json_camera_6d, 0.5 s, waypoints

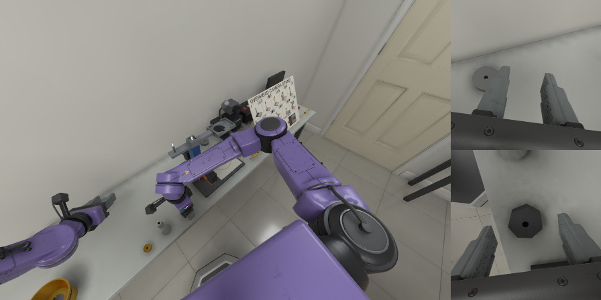R -163 235 601, 0 66 75, -71 -53 46, 78. L -447 183 557, -19 -22 96, 97 -17 15, 41. Base. Camera 658, 0 -66 -75
{"right": {"position": [-0.163, 0.235, 0.601], "rotation": [-0.702, 0.537, -0.468, -0.713, -0.529, 0.461], "gripper": 0.078}, "left": {"position": [-0.447, 0.183, 0.557], "rotation": [-0.131, -0.960, -0.249, 0.973, -0.173, 0.151], "gripper": 0.041}, "base": [0.000, 0.000, 0.000]}

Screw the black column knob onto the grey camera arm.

{"right": {"position": [-0.162, 0.254, 0.623], "rotation": [-0.702, 0.536, -0.468, -0.712, -0.530, 0.460], "gripper": 0.078}, "left": {"position": [-0.447, 0.183, 0.557], "rotation": [-0.131, -0.960, -0.249, 0.973, -0.172, 0.151], "gripper": 0.041}, "base": [0.000, 0.000, 0.000]}
